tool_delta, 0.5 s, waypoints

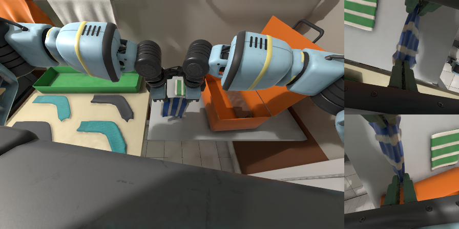R 72 381 327, 2 98 20, 0 -20 98, 9. L -30 382 329, 16 97 20, -1 20 -98, 3. Base. Head 9 57. Camera 1307, 0 84 54, 100 0 0

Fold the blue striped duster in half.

R500500501500500500496 L500500500500500500497 E500500
